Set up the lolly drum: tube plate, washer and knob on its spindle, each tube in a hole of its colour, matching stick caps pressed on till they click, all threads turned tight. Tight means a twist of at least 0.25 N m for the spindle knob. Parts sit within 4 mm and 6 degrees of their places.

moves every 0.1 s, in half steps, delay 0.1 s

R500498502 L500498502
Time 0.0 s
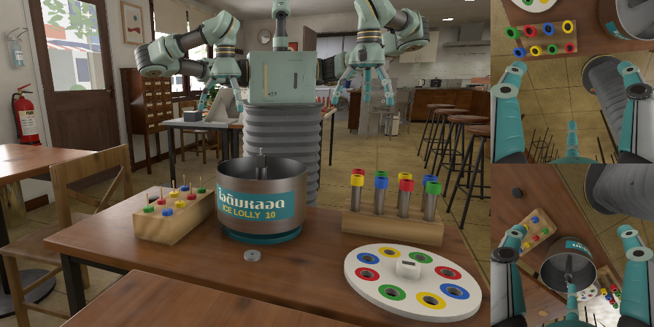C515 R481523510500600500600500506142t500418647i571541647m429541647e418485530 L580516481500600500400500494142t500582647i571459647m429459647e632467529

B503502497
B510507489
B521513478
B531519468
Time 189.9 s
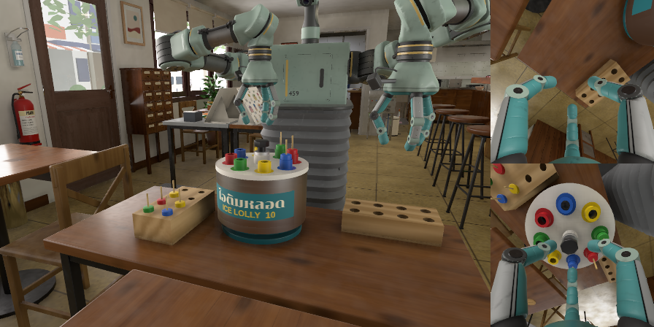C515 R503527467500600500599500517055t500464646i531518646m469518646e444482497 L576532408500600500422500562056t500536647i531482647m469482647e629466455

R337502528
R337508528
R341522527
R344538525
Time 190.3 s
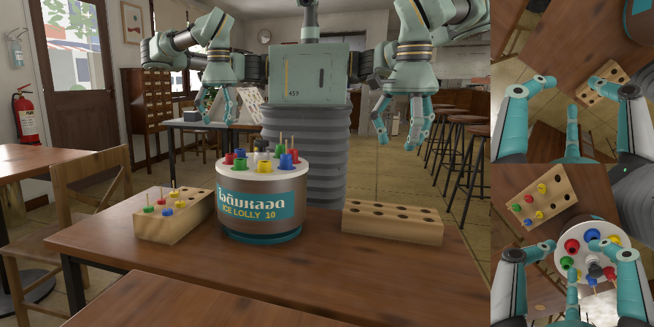C515 R476528471500600500598500517056t500464646i532518646m469518646e427482516 L576532408500600500422500562056t500536647i531482647m469482647e629467455

R355564524
R368586523
R390612519
R416628514
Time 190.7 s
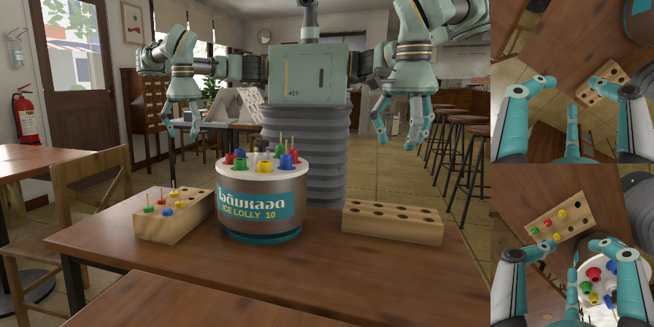C515 R452539475501600500598499517057t500464646i532518646m469518646e417486534 L576532408500600500422500562056t500536647i531482647m469482647e629467455

R444636512
R468630508
R485606505
R495576504
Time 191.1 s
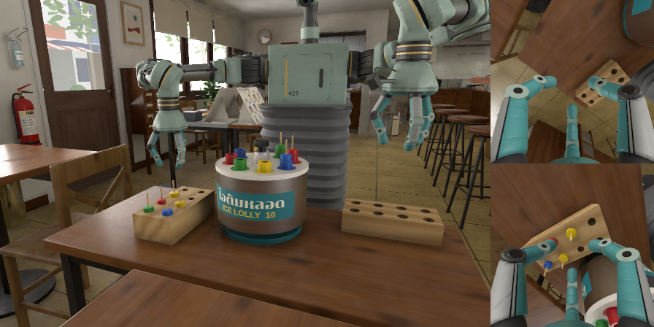C515 R443561476500600500598500518057t500464646i532518646m469518646e414497541 L576532408500600500422500562056t500536647i531482647m469482647e629467455

R499544503
hold
hold
R503498501
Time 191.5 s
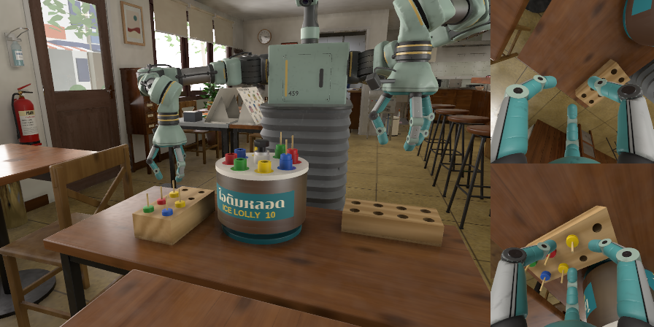C515 R442569476500600500598500517057t500464646i532518646m469518646e415502541 L576532408500600500422500562056t500536647i531482647m469482647e629467455

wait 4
R504496500
R506496499
hold
hold
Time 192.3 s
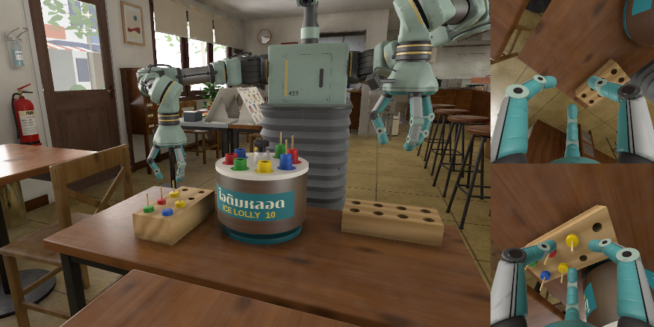C515 R442569476500600500598500517057t500464646i532518646m469518646e415502541 L576532408500600500422500562056t500536647i531482647m469482647e629467455

hold
hold
R502526504t500504500i496498500m504498500
R502556505
R502576505t500504500i496498500
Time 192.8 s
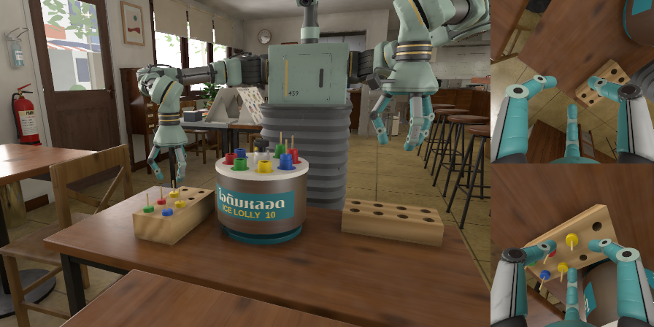C515 R443570476500600500598500517056t500464646i531518646m470518646e415502541 L576532408500600500422500562056t500536647i531482647m469482647e629467455

R502574504t500504500i496498500m503498500
R501552502t500501500i499499500m500499500
Rt500504499i495497499m505497499
Rt500502500i498499500m502499500
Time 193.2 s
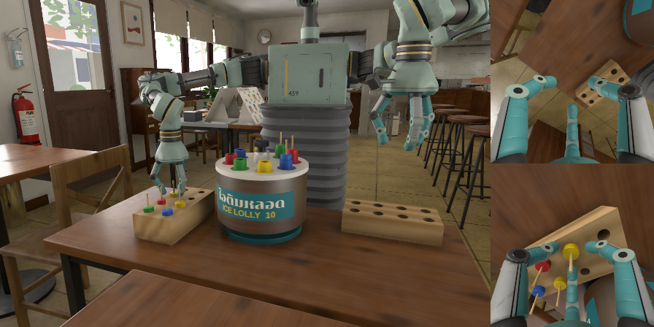C515 R443582476500600500598500517046t500469646i527516646m473515646e416508540 L576532408500600500422500562056t500536647i531482647m469482647e629467455

Rt500505499i494496498m506497498
Rt500510497i487492495m513493495
Rt500516494i480488491m519489491
Rt500514495
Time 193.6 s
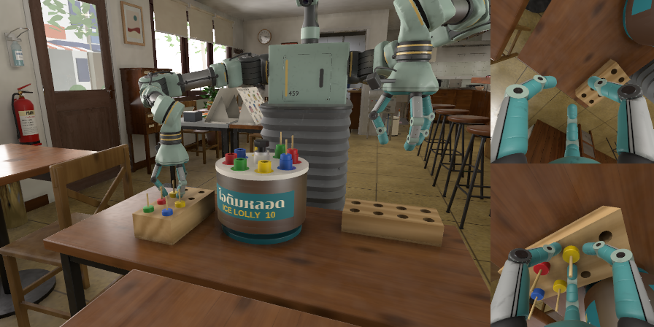C515 R443583476500600500598500517033t500474645i521512644m479512644e416508540 L576531408500600500422500562056t500536647i531482647m469482647e629467455

Rt500511496i488493495m512493495
R502482504
R501458502
R501420502i488493494
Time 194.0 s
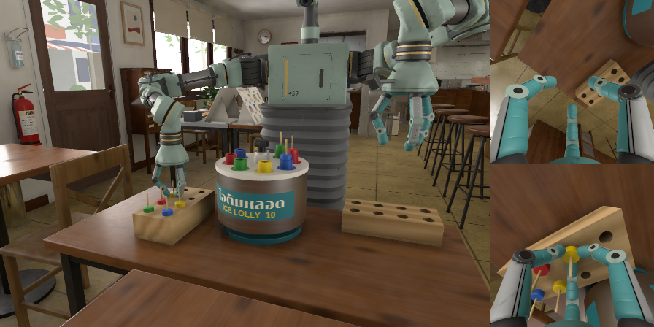C515 R443583476500600500598500517021t500480644i515509643m485509643e416508540 L576532408500600500422500562056t500536647i531482647m469482647e629467455

R503382501
R506352499
R514334496
R528328489
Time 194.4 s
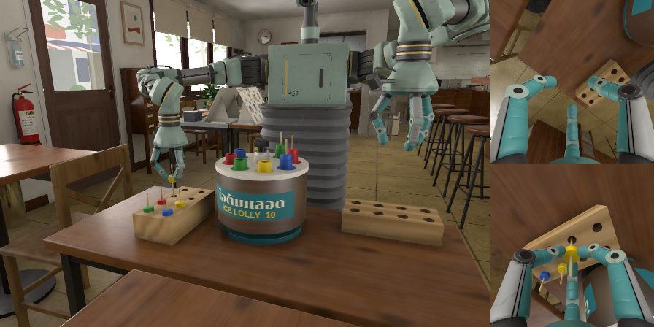C515 R443567476500600499598500517021t500480644i515508643m485509643e415501541 L576532408500600500422500562056t500536647i531482647m469482647e629467455

R544330480
R568342467
R591358454e542420413
R617386442
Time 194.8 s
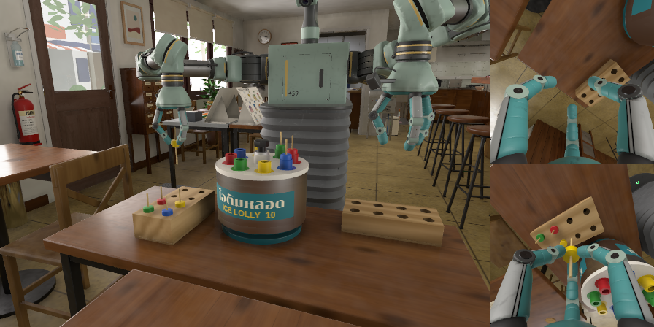C515 R448540473500600499599500517021t500480644i515508643m485509643e416489536 L576531408500600500421500562056t500536647i531482647m469482647e629467455

R634416432
R649448426
R655472420
R659488419
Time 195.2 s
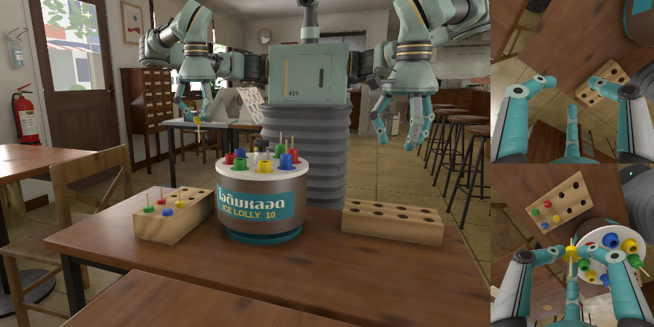C515 R469524462500600500598500517021t500480644i515508643m485509643e427478517 L576532408500600500422500562056t500536647i531482647m469482647e629467455

R659498419
R648504426m511492494
R633510435
R603520451
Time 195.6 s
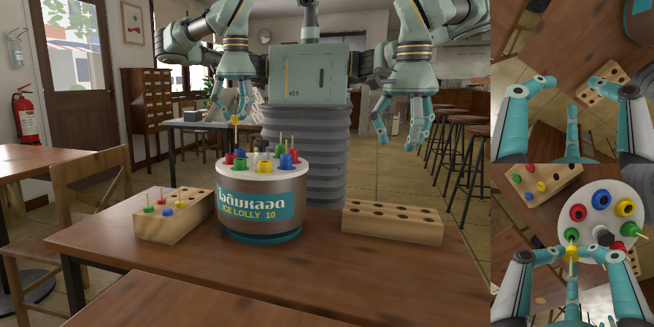C515 R494523449499600501599500517021t500480644i515508643m485509643e445477497 L576532408500600500422500562056t500536647i531482647m469482647e629466455

R564534471
R529536487
hold
R500510500
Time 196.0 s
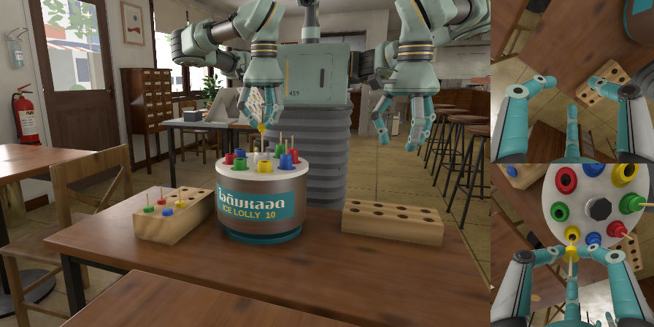C515 R508528442499600501599501517021t500480644i515508643m485509643e457480489 L577532408500600500422500562056t500536647i531482647m469482647e629466455

hold
hold
hold
hold
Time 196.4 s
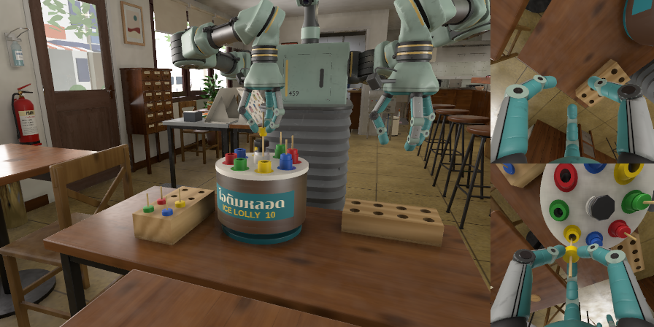C515 R508530442500600500598500517021t500480644i515508643m485509643e457481489 L576532408500600500422500562056t500536647i531482647m469482647e629466455

hold
R498498505
R496498506
hold
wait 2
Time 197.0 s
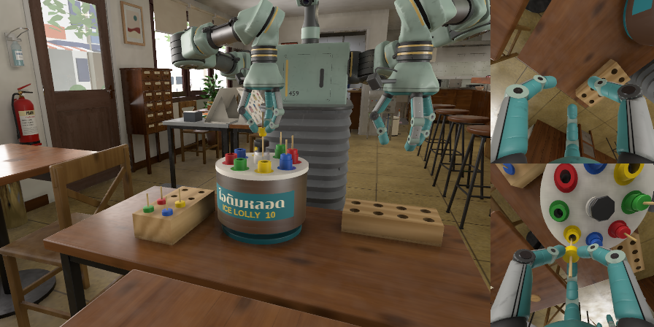C515 R508530442500600500598500517021t500480644i515508643m485509643e456481489 L576532408500600500421500562056t500536647i531482647m469482647e629466455

R501520502
R503544501
R503570503
R503580503
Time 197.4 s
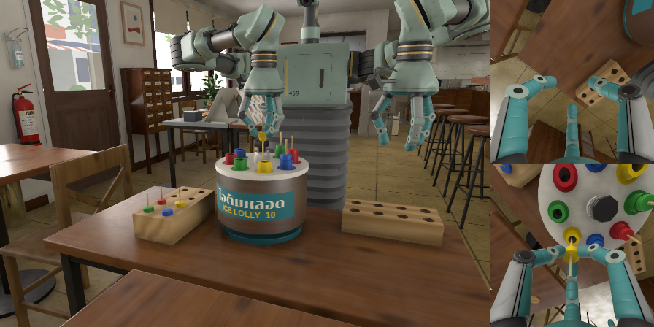C515 R508534442500600500599500517021t500480644i515508643m485509643e456483489 L576532408500600500422500562056t500536647i531482647m469482647e629466455

R501572502
R499556503
R499540503
R500530504
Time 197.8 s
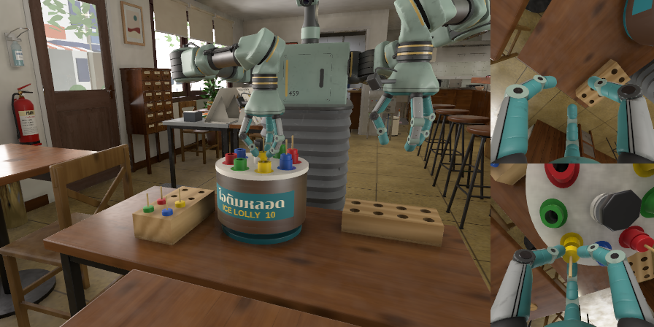C515 R508546442500600500598500517021t500479644i515508643m485509643e456491489 L576532408500600500422500562056t500536647i531482647m469482647e629466455

R500528504
R498534505
R497534503
R497530503
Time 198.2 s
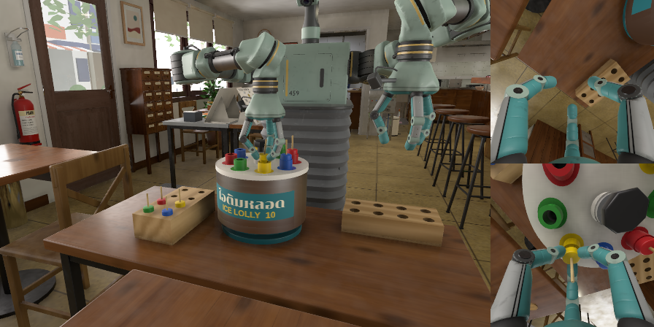C515 R509547442500600499598501517021t500480643i514509642m484509643e456493489 L577531408500600500422500562056t500536647i531482647m469482647e629466455

R497518503
R497494503
R497492503
hold
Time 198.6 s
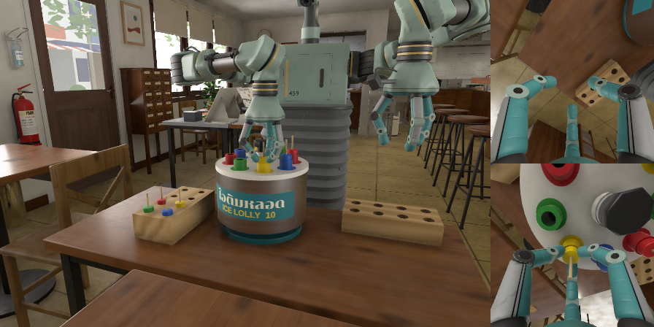C515 R508548442500600500598500517021t500479644i515509643m485509643e456494489 L576532408500600500422500562056t500536647i531482647m469482647e629467455

hold
hold
hold
hold
